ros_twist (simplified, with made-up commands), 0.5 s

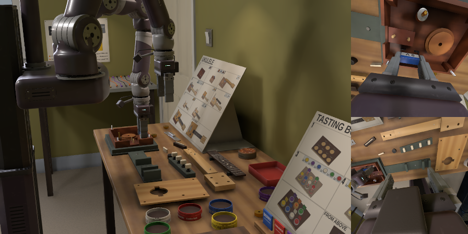R 349 38 256, 0 0 -100, 0 -100 0, 94. L 315 307 54, 0 0 -100, 0 100 0, 47. Base. Camera -4 -1408 549, 25 94 -24, 96 -26 -3

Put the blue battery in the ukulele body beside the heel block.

right_twist: {linear: {x: 0.000, y: 0.000, z: 0.000}, angular: {x: 0.00, y: 0.00, z: 0.00}}
right_gripper: {position: 0.094}
left_twist: {linear: {x: 0.000, y: -0.002, z: -0.020}, angular: {x: 0.00, y: -0.01, z: 0.00}}
left_gripper: {position: 0.037}
cmd_vel: {linear: {x: 0.000, y: 0.000}, angular: {z: 0.000}}
